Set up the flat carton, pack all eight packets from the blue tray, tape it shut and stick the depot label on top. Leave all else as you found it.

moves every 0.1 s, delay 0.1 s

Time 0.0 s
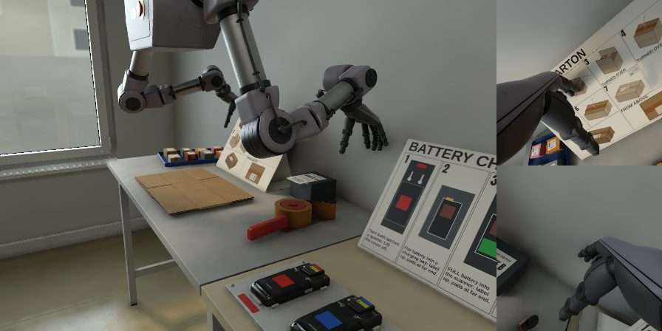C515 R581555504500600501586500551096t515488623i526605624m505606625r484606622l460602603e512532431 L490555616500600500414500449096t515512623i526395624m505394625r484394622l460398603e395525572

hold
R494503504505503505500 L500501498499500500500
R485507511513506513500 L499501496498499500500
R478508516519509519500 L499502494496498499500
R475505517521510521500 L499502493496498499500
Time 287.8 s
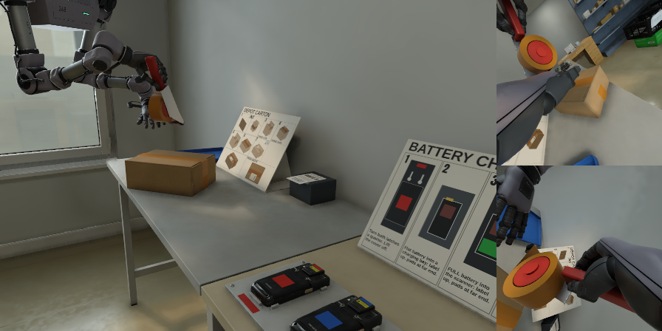C515 R419513586568573492536477591016t518527624i522559625m505558624r489549616l474535600e308511576 L394568627510596474468527591030t556396575i530357597m505347602r480355597l456377585e307505672

B503524471
Li500499498 B502519477
Li500498498 B501513484
B501507491
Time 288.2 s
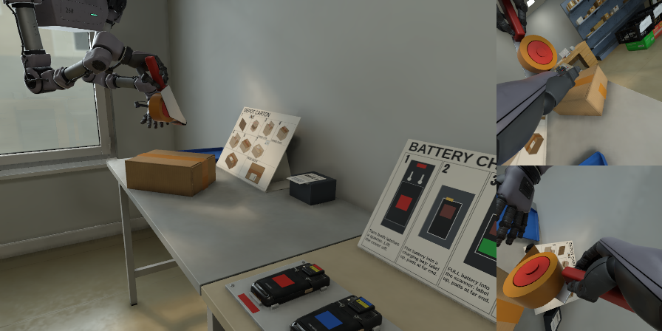C515 R419513586567573486543477588016t518527624i522559625m505558624r489549616l474535600e308511586 L397568629507596474475527593029t556396575i530358598m505347602r480355597l456377585e315505682

Li500499498
Li500498498
hold
Li500499498
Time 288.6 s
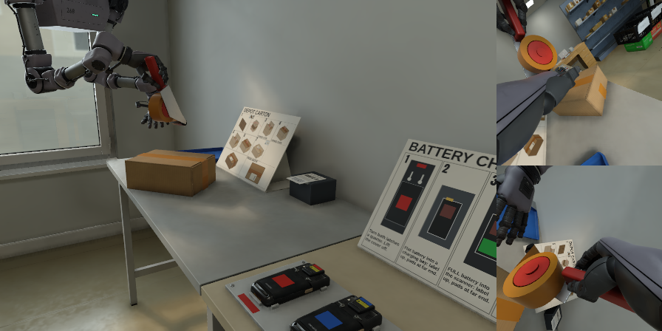C515 R419513586567573486544478587016t518527624i522559625m505558624r489549616l474535600e308511588 L398568629507596473476528593029t556396575i530358598m505347602r480355597l456377585e317505683

Li500498498
hold
Li500499498
Li500498498
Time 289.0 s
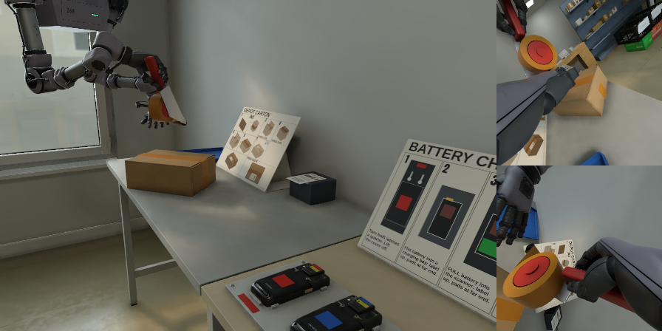C515 R419513586567573486544478587016t518527624i522559625m505558624r489549616l474535600e308511588 L398568629507596473476528593030t556396575i530357597m505347602r480355597l456377585e317505683

hold
Li500499498
R499499500499499500500 L499500501i500498498
R492500502493493502500 L490500507503504502500
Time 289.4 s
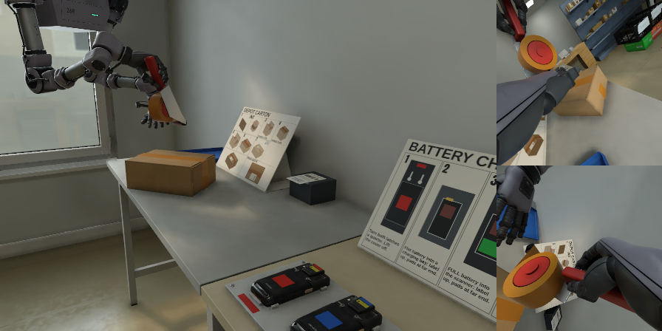C515 R419513586567573486544478587016t518527624i522559625m505558624r489549616l474535600e308511588 L398568629507596473476528593029t556396575i530358598m505347602r480355597l456377585e317505683

R483501503485485503500 L481501513506508505500i500499498
R476502503480480504500 L479502514506509506500i500498498
R474503500479479503500 L485502510504508506500
R472503498479478502500 L492503505503508506500i500499498
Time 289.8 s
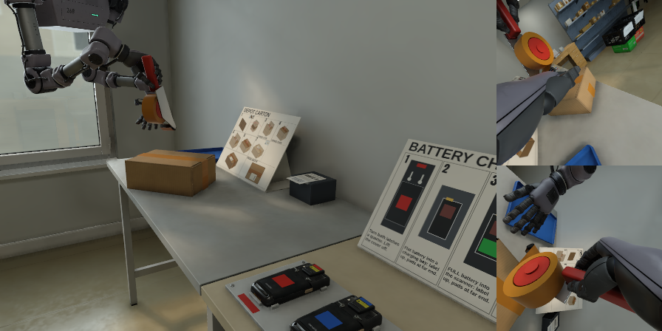C515 R412514587567572484525499597016t518527624i522559625m505558624r489549616l474535600e308511587 L391569633499598479483520596029t556396575i530358598m505347602r480355597l456377585e315505685

R472504496479479502500 L500505500501507506500i500498498
R471505495479478501500 L507505495499506506500
R471505496480478499500 L512505493498506505500i500499498
R471505495481477498500 L517505490497505504500i500498498
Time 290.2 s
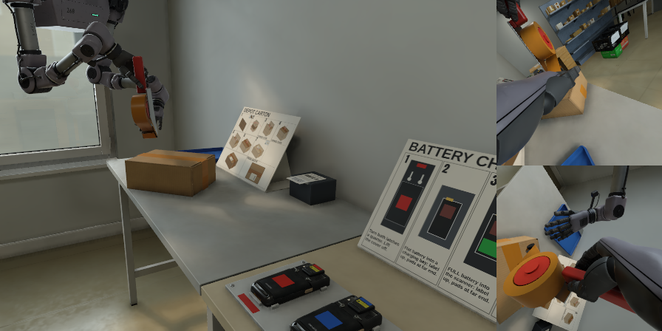C515 R401516585572568484495528596016t519528624i522560625m505558624r489549616l474535600e304511584 L391571633489598480491519598030t556396575i530357597m505347602r480355597l456377585e321507686

R471506495481477497500 L521506488497504504500
R473506496482477496500 L525506486497503504500i500499498
R474506498482476494500 L528505485496502504500i500498498
R476506500483475493500 L529504484496501503500
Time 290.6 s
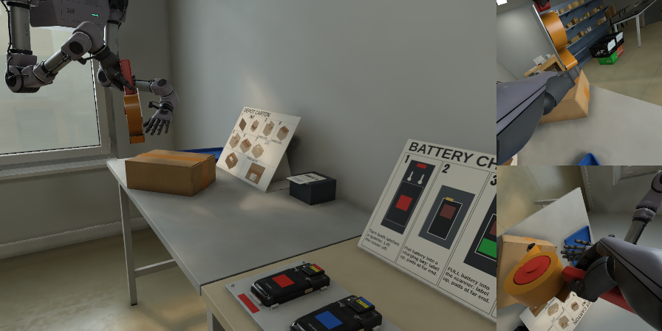C515 R390518584579560492469552580016t519528624i522560625m505558624r489549616l474535600e294510581 L399573628483596477496522597029t556396575i530358599m505347602r480355597l456377585e334510685

R477507501484475492500 L530503484497501503500i500499498
R479508503486475491500 L529504484498501503500i500498498
R481509505487476490500 L527503484498501502500
R482512508488475489500 L524504484499501502500i500499498
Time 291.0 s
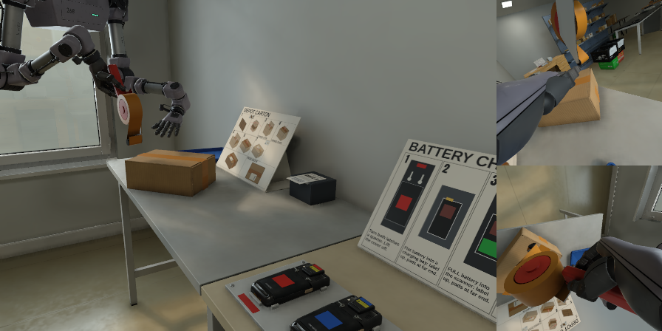C515 R381521586586550510453571553016t519529624i522561625m505558624r489549616l474535600e282508578 L411575621478594474496526596029t556396575i530358599m505347602r480355597l456377585e350511681

R484516510488475488500 L521505484501502501500i500498498
R488526512489475487500 L514509482504504501500
R491534515491476487500 L508511482506506500500i500499498
R495525511494484491500 L502509488i500498498
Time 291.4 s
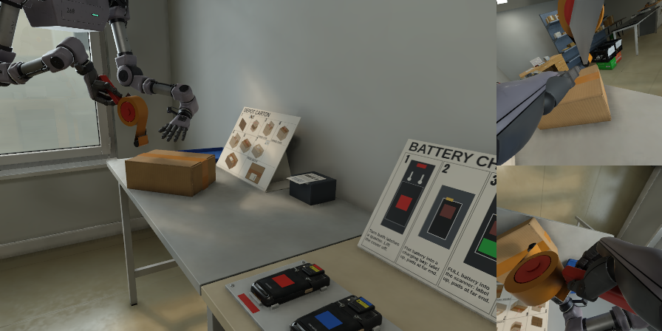C515 R375529591586539533452585523016t519529624i522561626m505559624r489549616l474535600e270504580 L418578615474594477500524597030t556396575i530357597m505347602r480355597l456377585e362509674

R498510505497493495500 L501503495502502500500
Li500499498
Li500498498
hold
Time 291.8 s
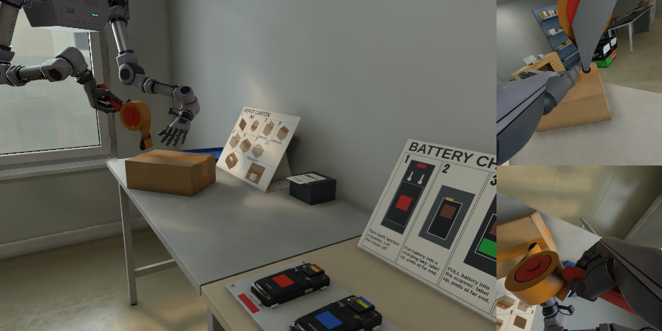C515 R374534593584535541455588516016t520529624i522561626m505559624r489549617l474535599e267502584 L419579613474595481503521598029t556396575i530358599m505347602r480355597l456377585e366507669

Li500499498
R501498500 Li500498498
R502498500
Li500499498
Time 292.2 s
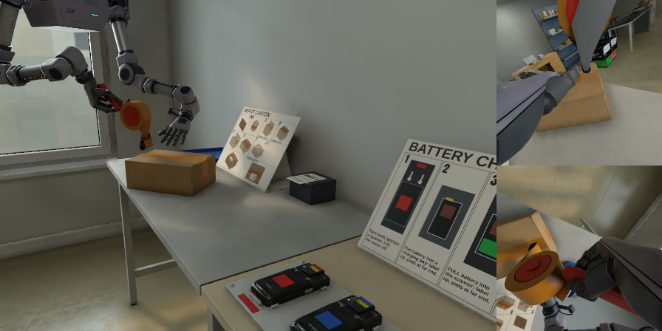C515 R374534593584535541455588516016t520529624i522561626m505559624r489549617l474535599e267502584 L418579613474595481503521598029t556396575i530358599m505347602r480355597l456377585e365507669

Li500498498
hold
Li500499498
R500502500499500499500 L500505500i500498498
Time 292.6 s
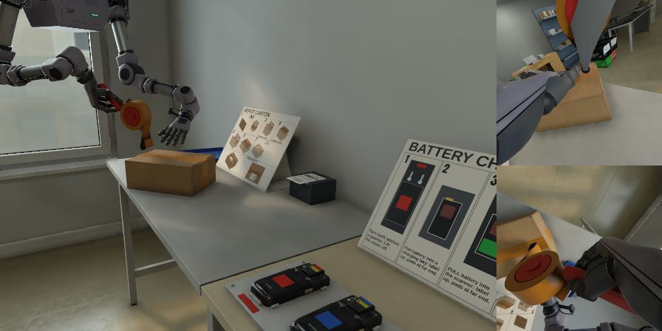C515 R375534593584535541455588516016t520529624i522561626m505559624r489549617l474535599e267503584 L418579613474595481503521598030t556396575i530357597m505347602r480355597l456377585e365507669

R500507501498500498500 L501516500500501500500
R500512501497499498500 L502525500i500499498
R500513501496499499500 L503528500500502500500i500498498
R499513501496500499500 L502523501
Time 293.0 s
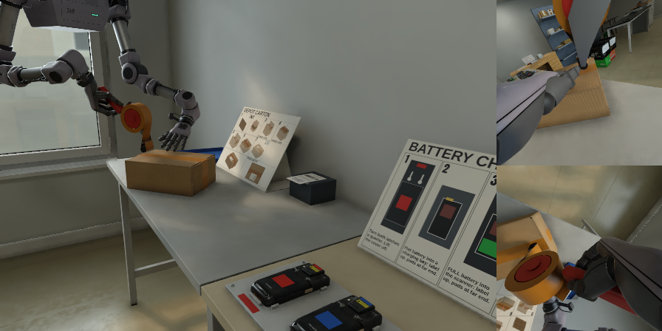C515 R375537594584536541456589513016t520529624i522561626m505559624r489549617l474535599e267502586 L419586613473594481504521598029t556396575i530358599m505347602r480355597l456377585e369506668

R497511502 L502513501i500499498l500501501
R491510503499500498500 Li500498498
R486507504499500497500 Ll501504505
R481507506498500496500 L499505501504499502500i500499498m500503503r501505506l501505506
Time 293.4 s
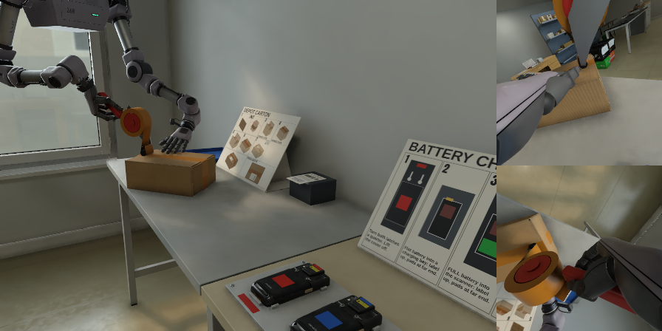C515 R373542595585535540458590511016t519529624i522561626m505559624r489549617l474535600e265501590 L419590612475594478506525597030t556396575i530358599m505344599r479351592l455375581e375504668

R479506507498500496500 Li500498498
R479506508498500496500 Lm500504504r501506507
R479508508498500495500 Li500499498l501505506
R480509508498500495500 Li500498498l501505506
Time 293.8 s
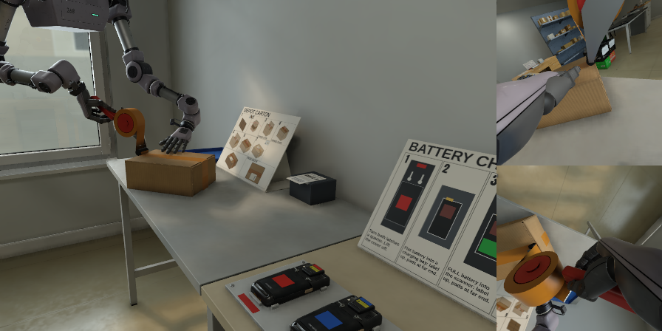C515 R365544598587530539464593508016t519529624i522561626m505559624r489549617l474535600e255495593 L420590612476594477507525596030t556396575i530357597m505345600r480352593l455376582e375504668

R481509507498500495500 Lm500503504r501506507l501506506
R484510506498500493500 Li500499498l501506507
R487515505498500492500 Li500498498m500504504r501506508
R490517503497500492500 Lm500504504l502507508
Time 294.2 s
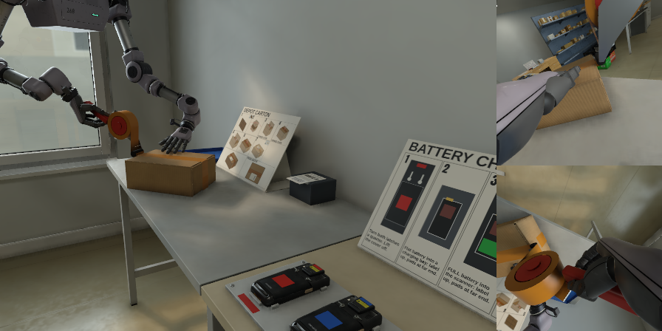C515 R357549600589524538472596506015t520529624i522562626m505559624r489549617l474535599e248488598 L420590612476594477507526596030t556396575i530358599m505346601r480353594l455376583e375504668

R493519503496500492500 Li500499498m500504504r501507509l501506507
R495518502496500492500 Li500498498m500504505r501509509l502507508
R501513500497501493500 Lr501509509
R504506497498501495500 Li500499498
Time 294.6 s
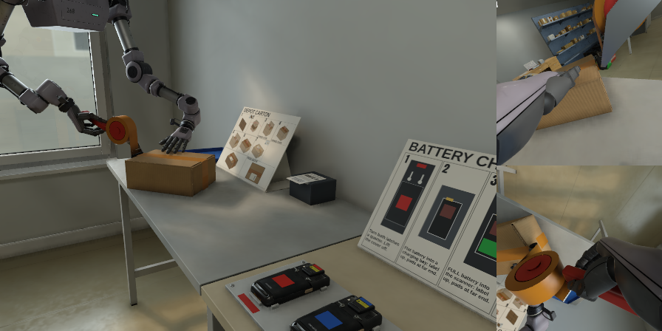C515 R355556601591517538482598502015t520529624i522562626m505559624r489549617l474535599e247486603 L420589612476594476507526596029t556396575i530358599m505347602r480354596l456377584e375504668

R506500497 Li500498498m500503503
R506496498l501497497
R505496499l501496497 Li500499498r501508509
Rt498532486r500499499l501496496 Li500498498m500502502
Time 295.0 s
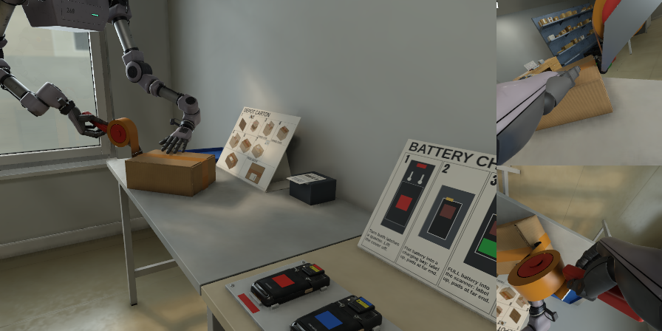C515 R357557600592515537483599501015t521530624i522563626m505559624r489548616l475533598e248487603 L420589612476594476507526596029t556396575i530357597m505348603r480355596l456378585e375504668

Rl501496496
Rl501496496 Li500499498r501509509l502507507
R502498499499500497500l501496496 Li500498498
R502499496499500495500
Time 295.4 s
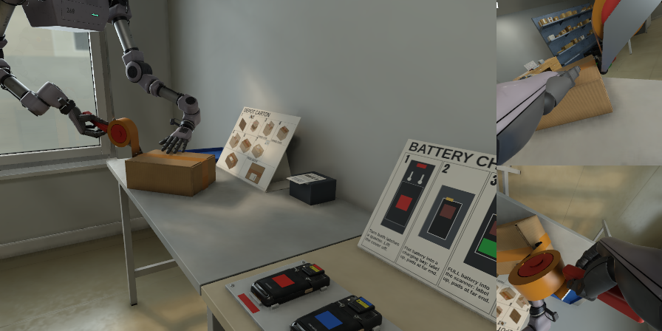C515 R357557600592515537483599501015t521530624i522563626m505559624r489548616l475531597e248487603 L420589612476594476507526596029t556396575i530358599m505348603r480355597l456378585e375504668

R502500495498500494500 Li500499498m500501502r501509509
R503499496 Li500498498
Rr500498499l501497497 Lm500501501
Rr500496497l501496496 Li500499498m500501501r501509510
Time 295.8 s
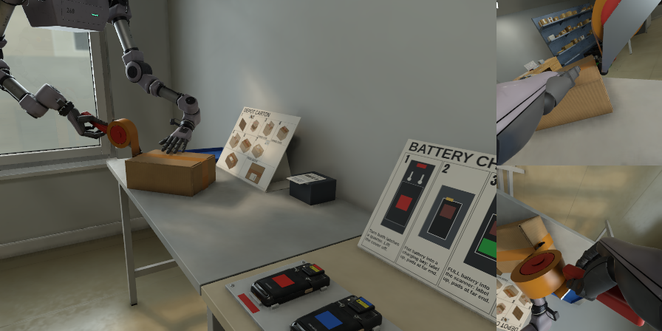C515 R357557599592513537486599500016t522530624i522563626m505559624r489548615l475529595e248487602 L420589612476594476507526596029t556396575i530358599m505347603r480355597l456378585e375504668

Rr500494496l501496495 Li500498498
R503498499499500496500l501496495 Ll501506506
R504498496498500495500t496532486l501496495 Li500499498m500501501r501509509
R504498495498500495500r500498499l501496496 Li500498498r501510510
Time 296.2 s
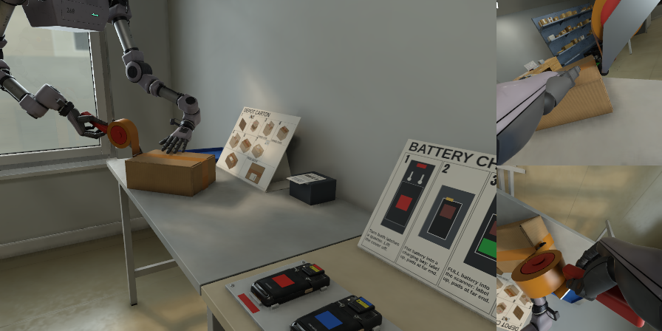C515 R357557598592512537487599500015t523530624i522563626m505558624r489544613l476527592e248487602 L420589612476594476507526596029t556396575i530357597m505347603r480355597l456378585e375504668

Lm500501500
R504497498499500496500 Li500499498r501510510
Rl501497497 Li500498498m499500500
Rl501496495 Lm500501502l501506507
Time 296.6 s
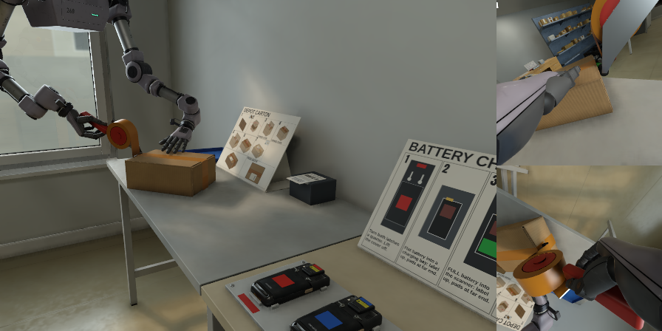C515 R357557597592511537489599499015t524530624i522563626m505558624r489544613l476525591e248487602 L420589612476594476507526596029t556396575i530358599m505348602r480355597l456378585e375504668

Li500499498
R504500499l501496494 Li500498498m500500501
R504505498l501496494 Lm500500499l501505506
R504509497 Li500499498m500499499r501511510
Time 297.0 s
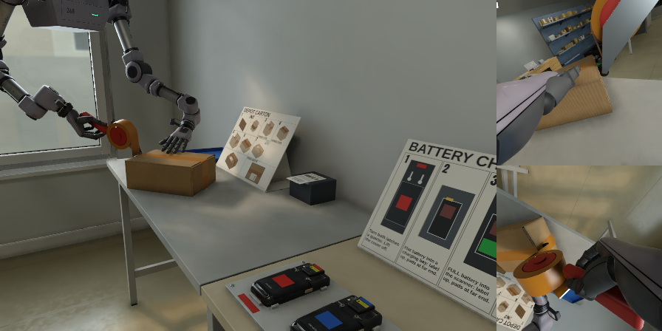C515 R357558597592511537489599499015t524530624i522563626m505558624r489543613l476524589e248488601 L420589612476594476507526596029t556396575i530358599m505347602r480355597l456378585e374504668

R504510496 Li500498498m500503503
R504510496 Lm500500499
R504510496 Li500499498m500499498r501511511l502506506
R504508497 Li500498498l501505505
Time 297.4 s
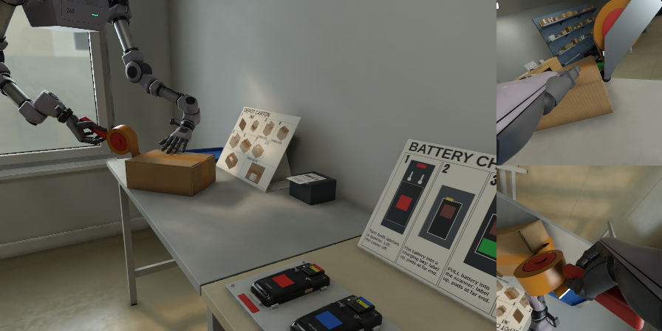C515 R357563596592511537489599499015t524530624i522564626m505558624r489543613l477523588e250489601 L420589612476594476506526596029t556396575i530357597m505348604r480356597l456378586e374504668

Lm500499497
R508495499500500499500 Li500499498m500499497l501505505
R515485497502500504500 Li500498498m500499496l501505505
R520479494504500509500
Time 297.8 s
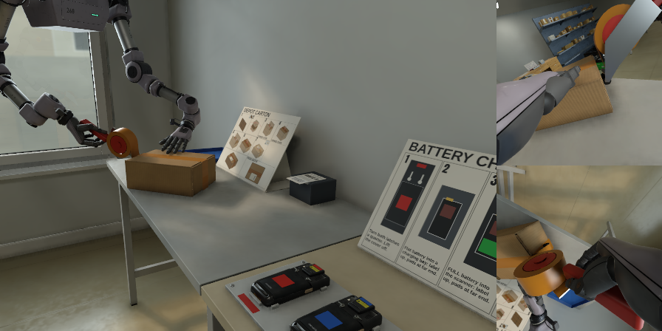C515 R357564595592512537487599500015t524530624i522564626m505558624r489543613l477523588e251491600 L420589612476594476506526596029t556396575i530358599m505347603r480355597l456378585e375504668

R522477492505500512500 Li500499498m500500496
R523479492505500512500r500498499l501497495 Li500498498m500499499
R523481492504500511500r500496497l501496494 Lm500499501
R522483492503500510500r500494496l501496494 Li500499498m500499501r501512512
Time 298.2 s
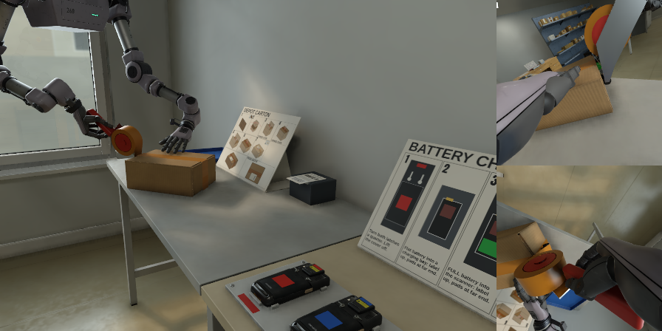C515 R365557592588528538466594508015t524530624i522564626m505558624r489542612l477523587e255495590 L420589612476594476507526596030t556396575i530358599m505346599r480355597l456378585e374504668

R519486493503500508500r500495496l501496493 Li500498498m500501502
R517489494502500506500l501496494
R514492495501500503500r500498498l501496494 Li500499498
R512495496501500501500 Li500498498
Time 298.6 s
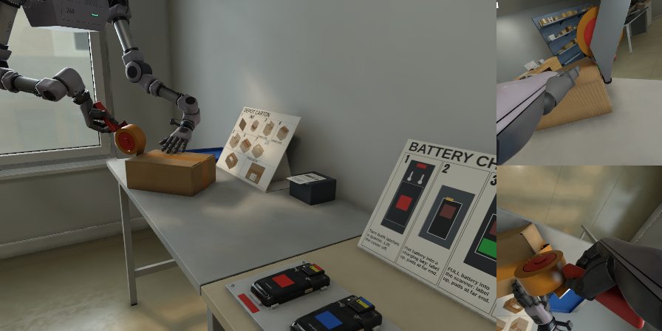C515 R370553590583539540453587512015t525531624i522564626m505558624r490539610l477521585e264501584 L420589612476594476506526596030t556396575i530357597m505346601r480355597l456378585e374504668

hold
Li500499498r502513513
Li500498498
hold
